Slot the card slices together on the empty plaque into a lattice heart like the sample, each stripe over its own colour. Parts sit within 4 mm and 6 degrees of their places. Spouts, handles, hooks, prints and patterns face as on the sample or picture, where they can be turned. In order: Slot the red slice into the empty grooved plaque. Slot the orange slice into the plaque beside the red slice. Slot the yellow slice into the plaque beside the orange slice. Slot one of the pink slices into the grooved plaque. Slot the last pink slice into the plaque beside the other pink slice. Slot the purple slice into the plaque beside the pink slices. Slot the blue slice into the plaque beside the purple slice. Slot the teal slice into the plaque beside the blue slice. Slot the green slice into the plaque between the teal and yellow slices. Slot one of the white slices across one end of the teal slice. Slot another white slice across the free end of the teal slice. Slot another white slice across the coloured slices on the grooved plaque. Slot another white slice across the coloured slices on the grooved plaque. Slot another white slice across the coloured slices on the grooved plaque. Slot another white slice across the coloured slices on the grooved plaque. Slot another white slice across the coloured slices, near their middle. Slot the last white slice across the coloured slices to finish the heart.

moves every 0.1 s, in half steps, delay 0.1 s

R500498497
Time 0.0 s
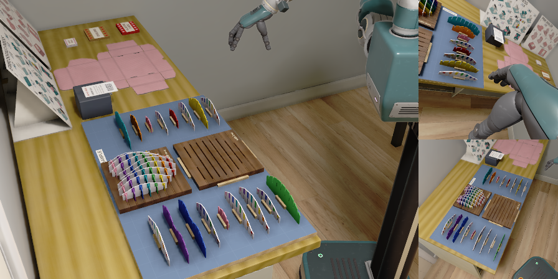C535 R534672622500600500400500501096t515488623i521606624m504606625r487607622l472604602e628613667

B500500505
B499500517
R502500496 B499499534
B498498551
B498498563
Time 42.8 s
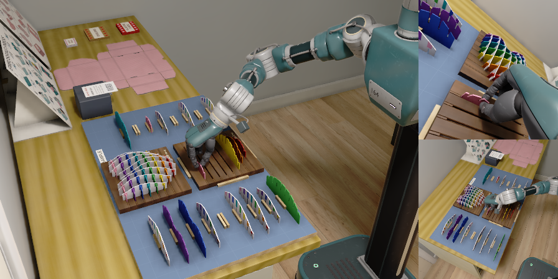C535 R493719527493600497406493467000t515537624i516555626m507545563r490543556l478541551e546684616

Rt500497500m500499504r500498506l500498505
Rm500498505r500499504
Rm500498504l500500502
R503498500m500499504r500498503l500501503
R504496499r500498503
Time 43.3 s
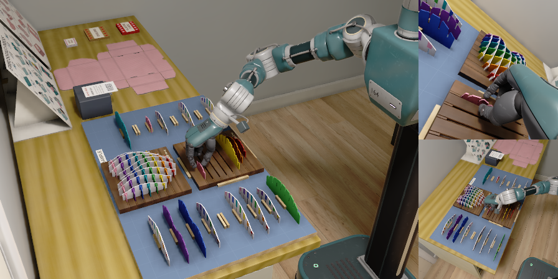C535 R493718527493600497406493467003t515533624i516560626m507542570r490541561l478539555e546684616

R504488499m500500502r500499503
R503476500m500501502r500500502l501500502
R501454502e490478503
R498440507r500501501e487470506
R485440523m499501501r500501501l500499501
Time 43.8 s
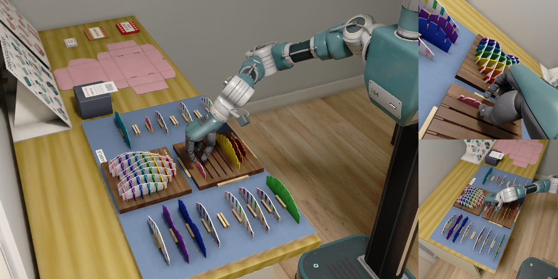C535 R493712528493600497406492467004t515533624i516561626m507543574r490539565l479540559e545682616

R471454544
R456472566
R446488579
R441498586
R439500587500500503500
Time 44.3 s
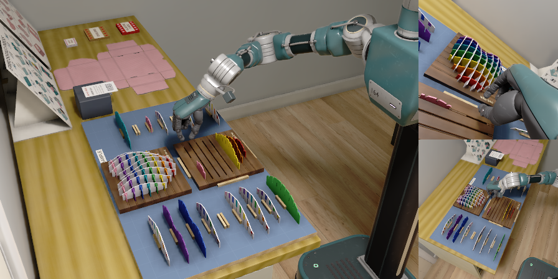C535 R483704543493600497406493467004t515533624i516561626m506544574r490540566l478539560e546674624

R439498587
R441498586e518474535
R441496586
R441498586
R441508586498500501500
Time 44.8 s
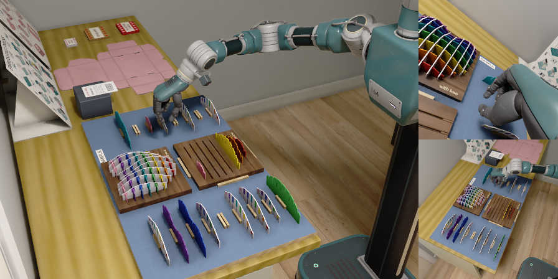C535 R466704566492600497406492467004t515533624i516561626m506544574r490540566l478539560e551668634

R441518586
R442530585
R448536575
R463532556
R476522534
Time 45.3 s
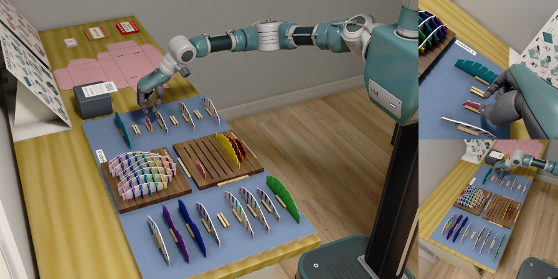C535 R451711587492600496406491467004t515533624i516561626m506544574r490540566l478539560e551668635

R491510515
R500502503501498502500
hold
hold
R504510499
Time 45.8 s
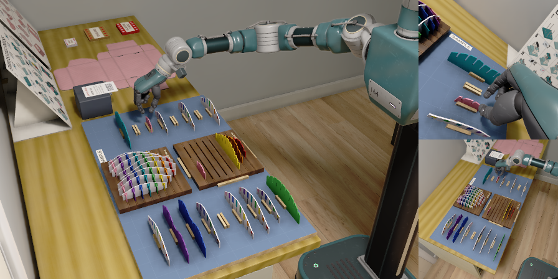C535 R448713590491600496406491466004t515533624i516561626m506544574r490540566l478539560e551669634

R504522499
R503528497
R503524497t500502500i501496500
R503516497t500504500i501494500
R504510499t500504500i501494500
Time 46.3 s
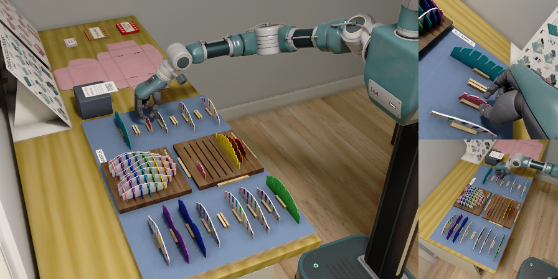C535 R448719590492600496406491466003t515534624i516559626m506544574r490540566l478539560e551671634

R503506500t500504500i501493499
Rt499504500i500495499
Rt500504500
Rt500501500
Rt501505498i501494498m500500498r500500499l500500498
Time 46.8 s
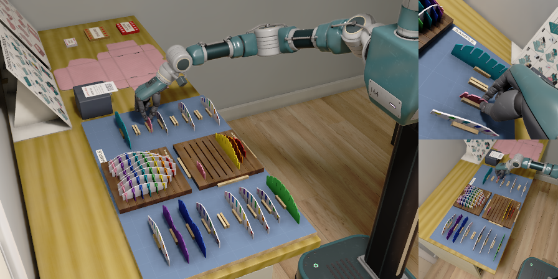C535 R448720590491600496406491466000t515538625i516553626m506544574r490540566l478539560e551671633

Rt501507497i502491497m501500497r500500497l501500497
hold
Rt501508497m500500497r500500497l501501497
R503492497i501492497m500500497r500500497
R505480496m500500497l501500498
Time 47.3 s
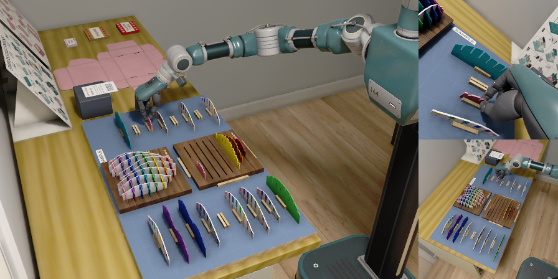C535 R448720590492600496406491466000t515539624i517551625m506544571r490540562l479539556e551671633

R509468492m500500497r500500497l500500498
R522464480501500502500
R535470464504500502500m500500497r500501497l500500498
R552484443504500502500e508492514
R563496429507500502500m500500497l500501498
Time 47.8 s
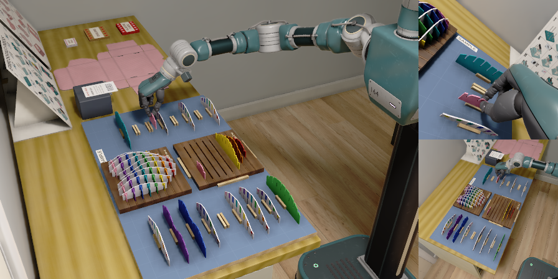C535 R453713585490600498406490466000t515539624i517551625m506544566r491541558l479540553e552669636

R570500421507500502500r499501498
R571500420507500502500
R571498420507500502500m500501498r499501499l500501499
R571500422507500502500
R568500425507500502500
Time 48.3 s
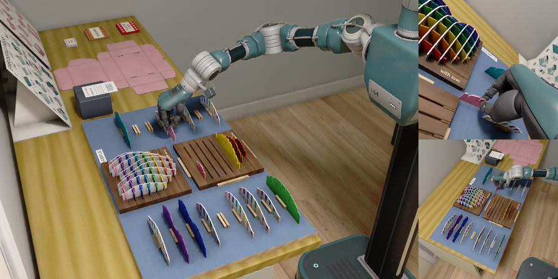C535 R471713565488599504407490466000t515539624i517551625m506545563r490542556l478541551e553671636

R560500434
R545498451504500502500
R527500470
R513500487
hold
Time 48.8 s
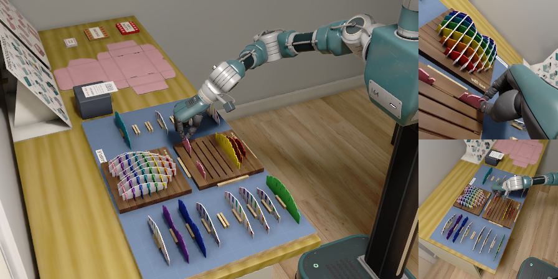C535 R482713553486599508407490466000t515539624i517551625m506545562r490542556l478541551e551675631

hold
hold
R502500499500502500500
R500502497501504502500
R500504497
R502506499
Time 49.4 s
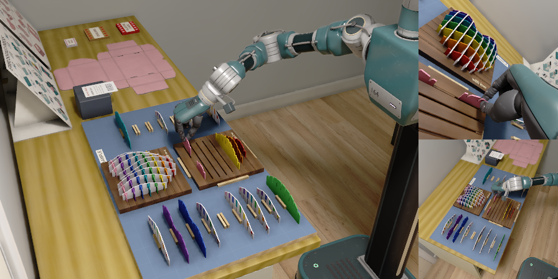C535 R482714552486599508406490467000t515539624i517551625m506545562r490542556l478541551e551676630

R503508500e501496504
R503510500
R502508499
R503508495
R507506492
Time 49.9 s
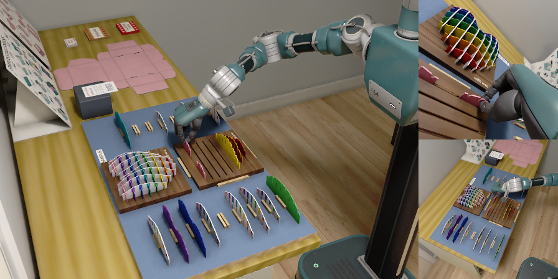C535 R482716552486599508406490467000t515539624i517551625m506545562r490542556l478541551e551676630

R507504492497500500500
R503504497492500496500
R500506503488500494500
R499508508484500493500
R501508507485500494500
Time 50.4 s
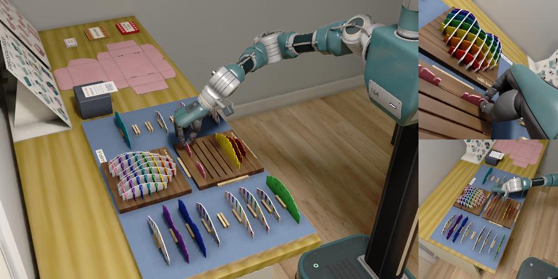C535 R482718552489599502406490468000t515539624i517551625m506545562r490542556l478541551e552677631

hold
R502500499497500500500
R502500499
Rt502507498r500501500
hold
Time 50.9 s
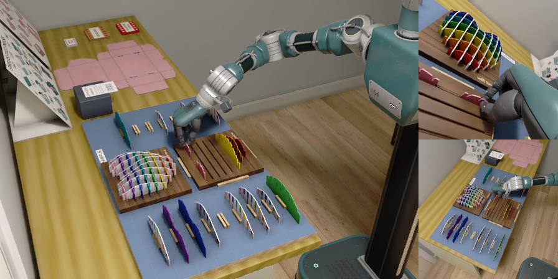C535 R482719552491600496406491469000t515539624i517551625m506545562r490542556l478541551e553676633

hold
Rt501504499i500495499
Rt500501500i500499500
Rt500499500i500501500r500499500
Rt500499500i500502500
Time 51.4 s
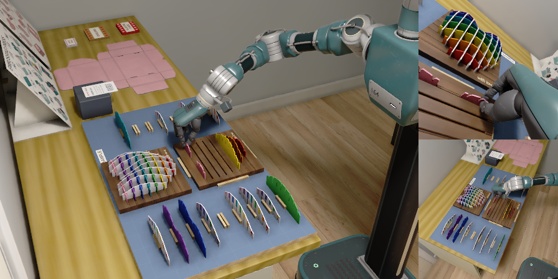C535 R482719552491600496406491468000t515538624i517552626m506545562r490543556l478541551e553676633

Rt500498500i500502500
Rt500497500i500503500
Rt500495500i499507500m500500502r500499502l500499502
Rt500496500m500499507r500499506l501498505
Rt500499500m500499505l500499504
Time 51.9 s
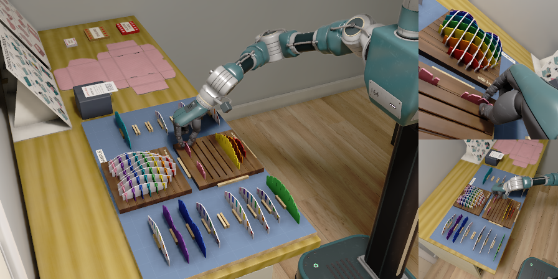C535 R482719552491600496406491468002t515534624i516557625m506545563r490541557l478541552e553676633

Rm500499507
R502494499m500500505r500500502l500500502
R503484500m500500505r500500502
R504466499r500500502
R503446495t500499500m500500502r500500502l500500502
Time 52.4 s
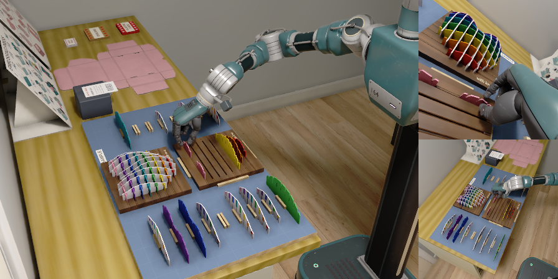C535 R482717552491600496406491468003t515534624i516560626m506544573r490541563l478540557e553676633

R501438482r500500502
R501442460r500500502
R501458435l501500501
R500476410
R500492398e455516415
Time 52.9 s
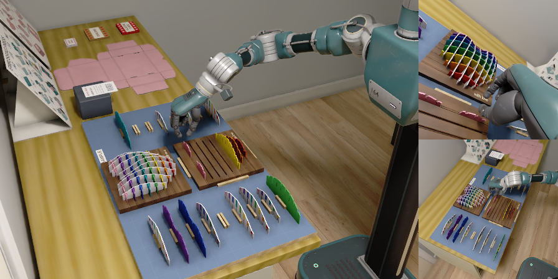C535 R482704543491600496406490468004t515533624i516560626m506544574r490540566l478540559e548675627

R499498393
R500498395500498500500
R502498393
R500498395
R499498393
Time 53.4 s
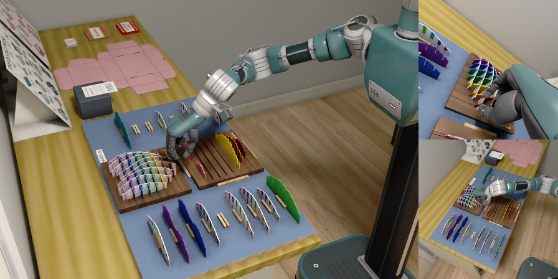C535 R481703515492600496406491467004t515533624i516560626m506544574r490541566l479540559e538679604

R500500392
R500500392e488490402
R500502395
R500510395
R501522396
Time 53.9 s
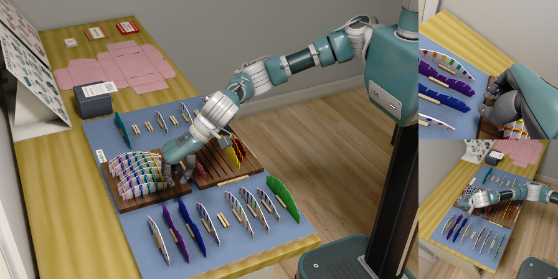C535 R481704488492600497406491467004t515533624i516560626m506544574r490541566l479540559e534678578

R499534400498498501500
R499536416
R501530440
R502516468
R503506487
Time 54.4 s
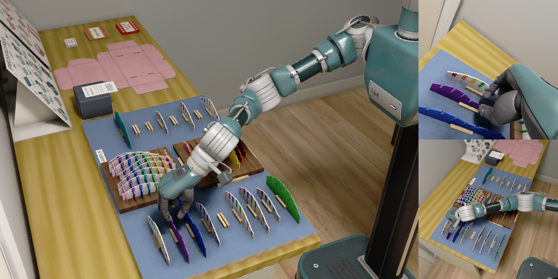C535 R480712466492600496406491467004t515533624i516560626m506544574r490541566l479540559e538677555

hold
hold
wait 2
R501500502
hold
hold
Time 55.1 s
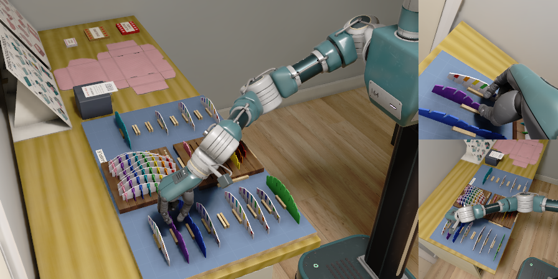C535 R480712466491600496406491467004t515533624i516560626m506544574r490541566l479540559e538677554

hold
R503512497
R503524497
R502528499
R502524499t500502500i500497500
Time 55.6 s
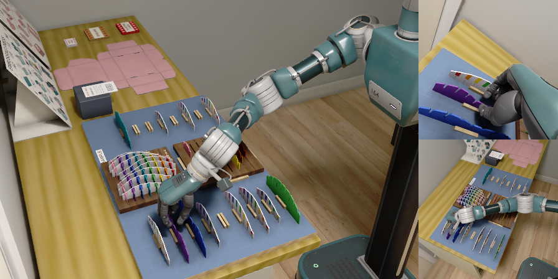C535 R480715466492600496406491467004t515533624i516560626m506544574r490541566l479540559e539678554

R503518500t500504500i500494500
R503512500t500504500
R503506500t500504500i501494499
Rt500504500i501495499
Rt500504500
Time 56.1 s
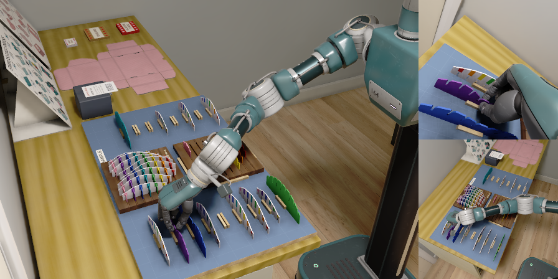C535 R480719466492600496406491467000t515537624i516554625m506544574r490541566l479540559e540680554

R502498499t500501500i500499500
Rt500503499i500496499m500500499r500500499
Rt501507497i501492497m500500497r500500497l500500498
hold
Rt501508497i502492497m500500497r500500497l501500497
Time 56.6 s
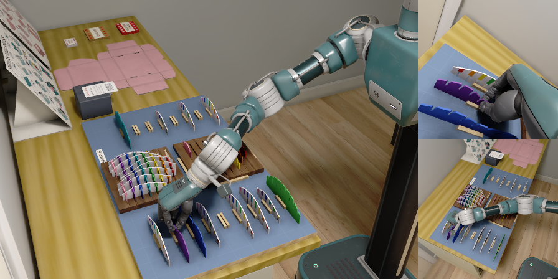C535 R480719466492600496406491467000t515539624i517552625m506544572r490541564l479540558e540680554

R503494500m500500497r500500497e496490498
R503478500m500500497l501501498
R503456503m500500497r500500497l500500498
R507426512
R510408528i500492497m500500497r500501497l500500498
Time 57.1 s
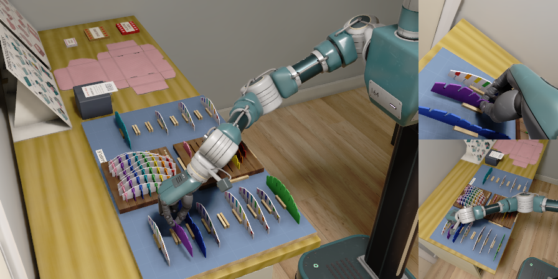C535 R480713466491600496406491467000t515539624i518551625m507544568r490540560l479540555e539677554

R515410557503500500500
R518432583m500500497r500501497l500501498
R521462599e482500592
R522486603
R523500605503500500500t501508498m500501498r499501499l500501499
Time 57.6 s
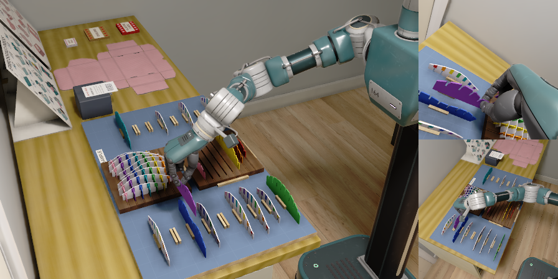C535 R484696485491600497406490467000t515539624i517551625m507544564r490541557l478541552e533674570

R523500605
R524502606
R524502606503500500500
R524502606
R523506605e527492604
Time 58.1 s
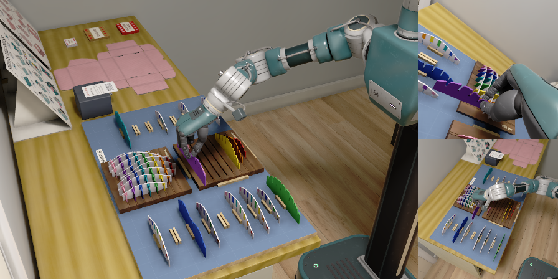C535 R489697513490599498406490466000t515539624i517551625m507545563r490542556l478542551e536678596

R522520603503500497500
R522540598
R518562580503500500500
R514570558
R508558532
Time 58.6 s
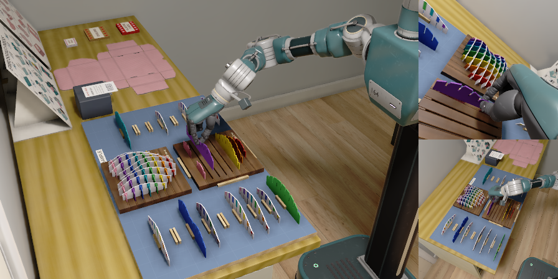C535 R494707537490600500406491466000t515539624i517551625m507545563r490542556l478542551e546678622

R504536512
R503516500
hold
hold
hold
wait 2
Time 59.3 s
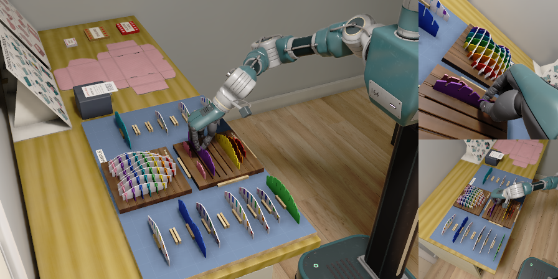C535 R494713540490600500406491466000t515539624i517551625m507545563r490542556l478542551e550679627

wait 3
R502500499498504501500
R499502498498508501500
R500506500
R502508499
R503510500
R503510497
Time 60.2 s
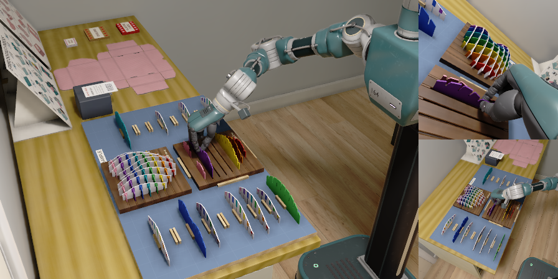C535 R494714540490599500405490470000t515539624i517551625m507545563r490542556l478542551e550680626

R502508499
R503508497
R505506496
R505504493
R503502495497500500500
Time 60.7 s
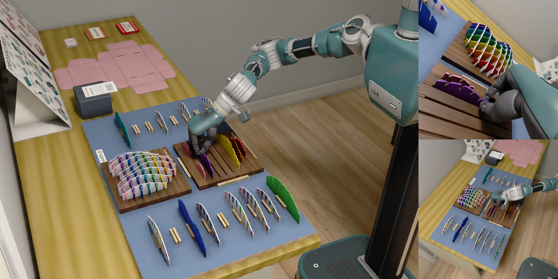C535 R494717540490599500405490470000t515539624i517551625m507545563r490542556l478542551e550681626

R502504499496500498500
R501506502496500498500
R501506502496500498500
hold
R503500500
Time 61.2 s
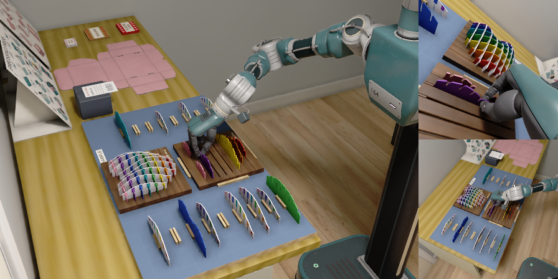C535 R494718540491600497405491470000t515539624i517552625m507545563r490542556l478542551e551682627

hold
hold
hold
Rt501505499i501495499
Rt500501500i500499500
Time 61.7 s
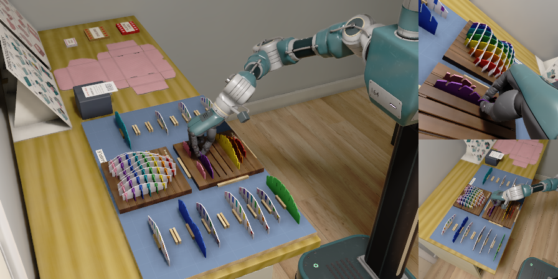C535 R494718540491600496405491470000t515539624i517552625m507545563r490542556l478542551e551682627

Rt500499500i500501500
Rt500498500i500501499
Rt500498500i499506501
Rt500498500i499505500
Rt500496500i498513501m500499503r500499502l500499502
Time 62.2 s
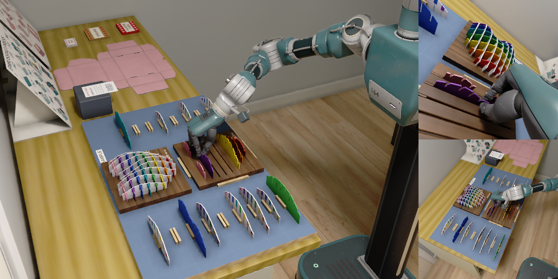C535 R494718540491600496405491470000t515536625i517551625m507545562r490542556l478542551e551682627

Ri498513500m500499506r500499504l501498503
Rt500498500i499508500m500500507l501498506
Ri500501499r500499506
Rm500500502l500500503
Rm500500502r500500505l500500502
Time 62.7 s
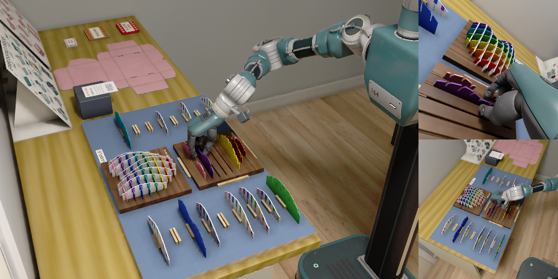C535 R494719540491600496405491470006t514533625i515563626m507544569r490541561l479539556e551682627

Rm500500502r500500502l500500502
R503498500m500500502r500500502
R504494499m500500502
R504484499
R503470497m499500502
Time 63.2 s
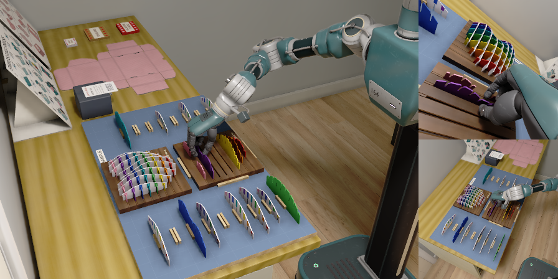C535 R494718540491600496405491470005t514533625i515561625m507544572r490540566l478539559e551682627

R502450496
R502442483e480480488
R500446459
R499464432
R497482407500498500500
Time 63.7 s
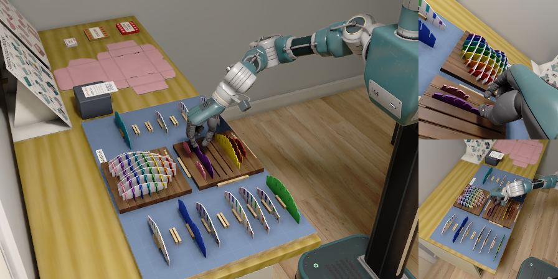C535 R494707536491600496405490470005t514533625i516561625m506544574r490540566l478539559e547678623

R495494391
R497498384500498500500
R497498384
R495498386500498500500e477498395
R495498386e483492396
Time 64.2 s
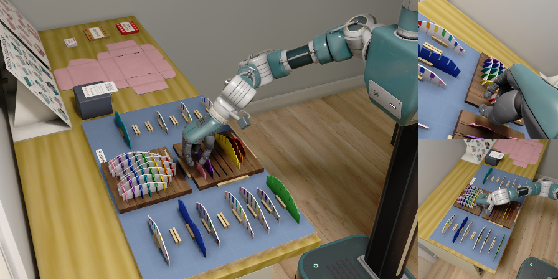C535 R492705509492600496405491469005t514533625i516561625m506544574r490540566l478539559e538683597

R497500384500498503500e489490394
R498506386
R497516392498498501500
R497522407500498500500
R499522434
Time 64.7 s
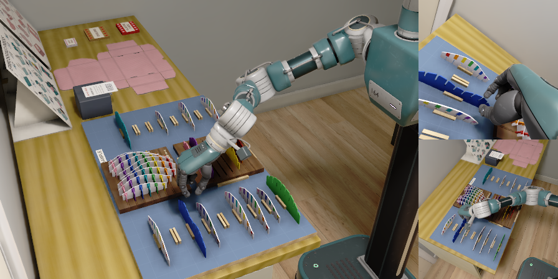C535 R491706480492600496406491467005t514533625i516561625m506544574r490540566l478539559e536680569

R500516462
R502508486
hold
hold
hold
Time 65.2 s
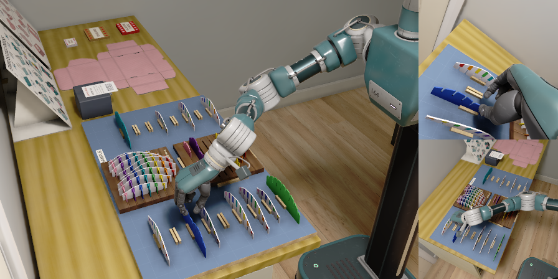C535 R490709470492600497406491467005t514533625i516561625m506544574r490540566l478539559e538680560

R502512499
R502524499
R504530499
R504524499t500504500i500497500
R503518500t501506500i501495500
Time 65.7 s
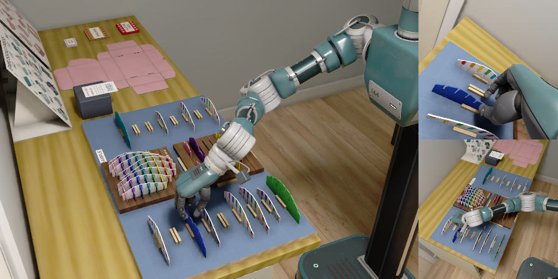C535 R490714470492600497406491467005t514533625i516561625m506544574r490540566l478539559e539682561

R502512499i501495500
R502506499t500506500i500495500
Rt500505500i500495500
R503500500t500505500i501495500
Rt500504498i501495498r500500499
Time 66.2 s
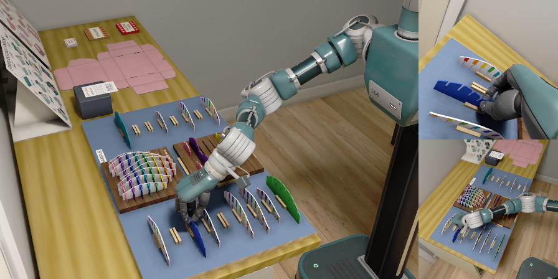C535 R490717470492600496406491467000t515540625i516555626m506544574r490540566l478539559e539683561

Rt501508496i502491496m501500497r500500497l501500498
Rt501509496i501491496
R502496499t501510497i501491497m500500497r500500497l501501497
R502486499m500500497r500500497
R503474497m500500497l501500498e492482499
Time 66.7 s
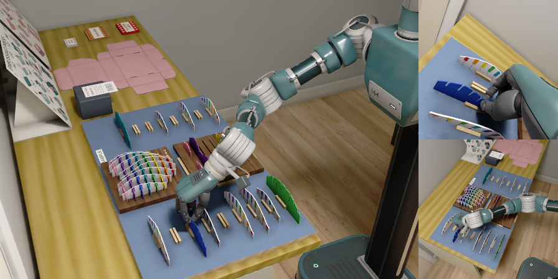C535 R490717470492600496406491467000t515541624i516553625m506544571r490540563l479540557e539683561

R504454499m500500497r500500497l500500498
R503438503
R504428515m500500497r500501497l500500498
R507428531
R511436558m500500497r500501497l500501498
